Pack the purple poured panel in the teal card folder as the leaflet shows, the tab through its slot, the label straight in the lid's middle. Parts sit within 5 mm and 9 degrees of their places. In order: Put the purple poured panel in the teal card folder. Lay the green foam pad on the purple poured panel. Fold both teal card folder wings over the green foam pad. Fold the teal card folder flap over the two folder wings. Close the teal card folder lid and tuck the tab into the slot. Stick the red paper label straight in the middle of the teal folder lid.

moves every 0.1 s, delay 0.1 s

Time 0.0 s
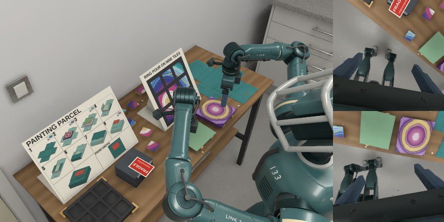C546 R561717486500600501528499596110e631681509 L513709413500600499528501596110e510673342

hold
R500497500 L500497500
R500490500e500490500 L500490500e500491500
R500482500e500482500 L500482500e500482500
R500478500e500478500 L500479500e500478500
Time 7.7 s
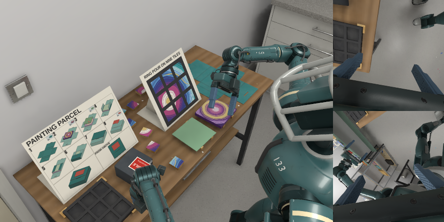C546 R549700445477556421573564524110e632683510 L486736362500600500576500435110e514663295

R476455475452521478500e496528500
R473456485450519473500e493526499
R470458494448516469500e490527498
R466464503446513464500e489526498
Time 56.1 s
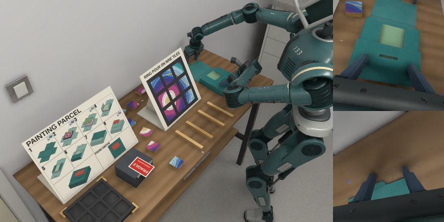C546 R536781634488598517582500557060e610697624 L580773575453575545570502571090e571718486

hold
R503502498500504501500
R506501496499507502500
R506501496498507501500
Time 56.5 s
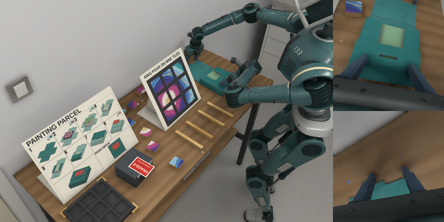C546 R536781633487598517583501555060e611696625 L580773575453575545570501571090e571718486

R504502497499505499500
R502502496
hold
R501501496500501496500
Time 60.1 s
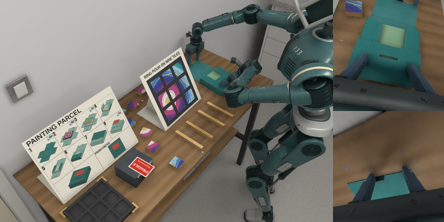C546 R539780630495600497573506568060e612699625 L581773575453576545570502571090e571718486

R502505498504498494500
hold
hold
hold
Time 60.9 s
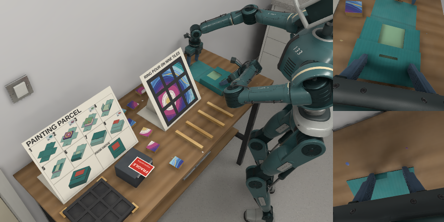C546 R537779627496600504570500571060e609698623 L580773575453576545570502571090e571718486

R486503499506500507500
R493507500504500504500
R497511499502500502500 L502506500
R500514497
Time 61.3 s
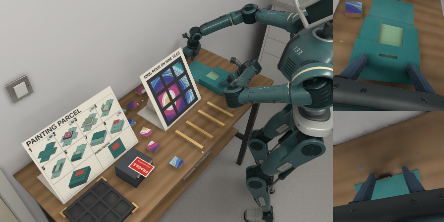C546 R531778627485598514571500571059e608697622 L580773575452575546570502571090e571718486

R502513497500499499500
hold
R500505501
hold
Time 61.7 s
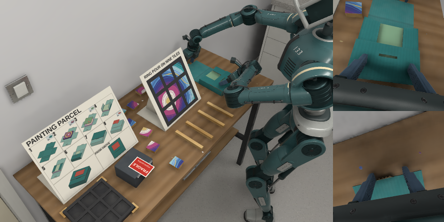C546 R531780626485598515570500571060e608698621 L580773575452575546571502571090e571718486

hold
R496500504499498500500
R494496508499496500500
R499496512e502494503
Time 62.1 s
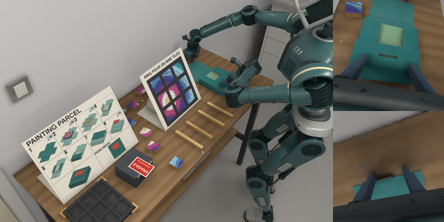C546 R530780626485598515570500572060e608698621 L580773575452575546571502571090e571718486

R508498512e507494509
R510499506
R507500499
R505500495
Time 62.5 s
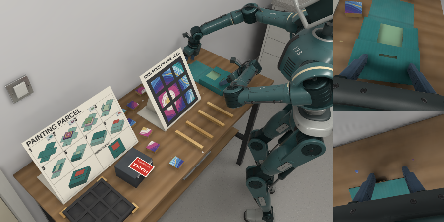C546 R532779630485598514568500573060e610696624 L580773575453575546571502571090e571718486

R505501495
R499502500
R492502503
R486502495
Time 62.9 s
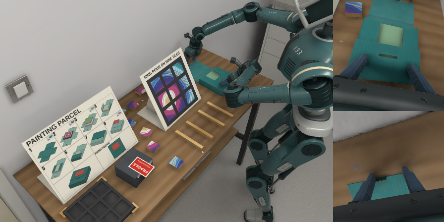C546 R533779629484598514568500573060e611696625 L580773575452575546571502571090e571718486

R485503485
R490506488
R497508496
R500506500
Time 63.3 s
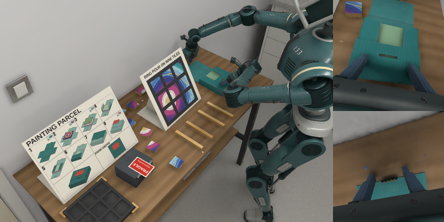C546 R528780625485598514568500573060e606698619 L580773575453575546571502571090e571718486

hold
hold
R502502497501496499500
R504501494502493498500
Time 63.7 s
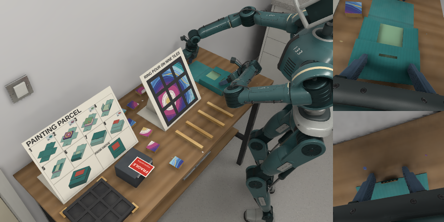C546 R528781625484598514568500574060e606699619 L580773575453575546571502571090e571718486

R503501495501494498500
R502502497500496499500
hold
R502502497499498499500
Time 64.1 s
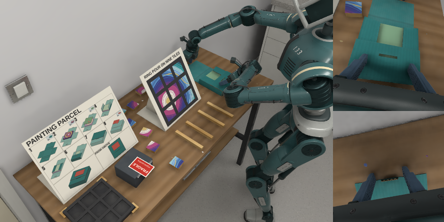C546 R529781624484597515562498578060e606698620 L580773575453575545571502571090e571718486

R503501497496498501500
R503500497493498503500
R503499497492498504500
R502498497491499505500
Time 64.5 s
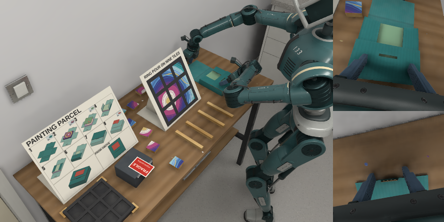C546 R529780624480597510561505579060e609698622 L580773575453575545570502571090e571718486

R502498497491499506500
R502498497491499505500
R503500497494501503500e507498507
R503501497498503500500
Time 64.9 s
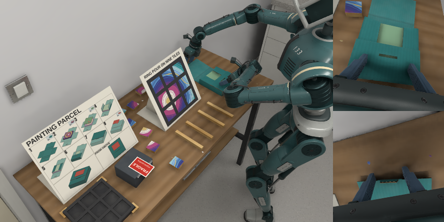C546 R529779624471596499561519577060e614699627 L580773575453575545570502571090e571718486

R503502498500504498500
R502501498501504497500
R501501498501503495500
R501501497501502492500
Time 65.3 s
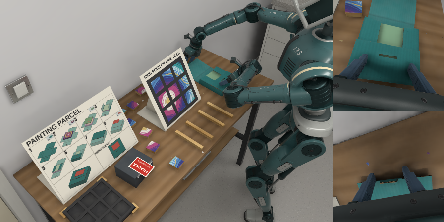C546 R530779624473596502565517574060e614698627 L580773575453576545570502571090e571718486

R501501497501502490500
R501501497500502489500
R501500496499500488500
R501499495499498487500
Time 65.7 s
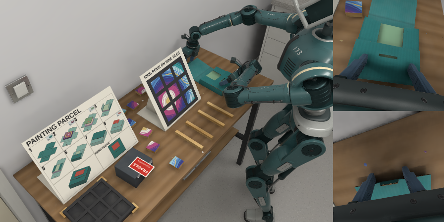C546 R530779624487599504569506572060e608698621 L580773575453576545570502571090e571718486

R501499495499499491500
hold
hold
R504486494495500495500
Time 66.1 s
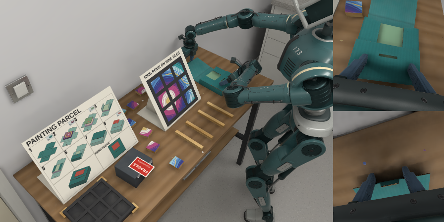C546 R530779623497600503568500573060e602700615 L580773575453576545570502571090e571718486

R508471490491500491500
R512466487490500489500
R514468485489500488500
R517470482488500488500
